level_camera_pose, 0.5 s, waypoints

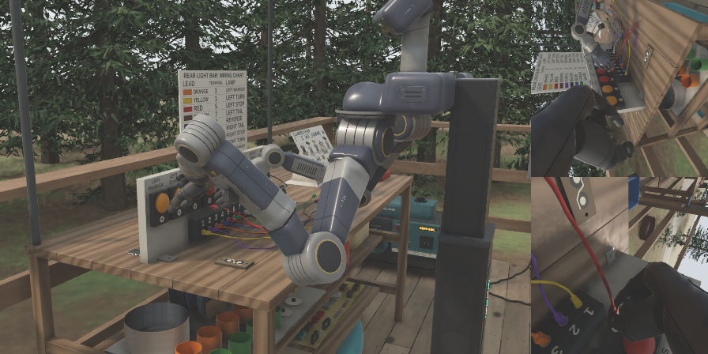R -145 417 1565, -61 59 53, -47 27 -84, 0, tips 16 36 124, 17 57 125, 7 45 62, -10 43 56, -22 41 51. L -177 270 1022, -63 71 33, -47 0 -88, 13, tips 15 -27 124, 15 -67 126, 6 -44 74, -10 -41 66, -21 -39 59. Base. Camera 556, 0 20 98, 100 0 0
R464604641439559553453527416000t500500500i500500500m500500500r500500500l500500500 L456568506437571533453500412013t500500500i500500500m500500500r500500500l500500500 B500500500

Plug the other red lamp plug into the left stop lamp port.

R453606644437559550456526414000t505527488i504473487 Lt500500499r500500499l501501499
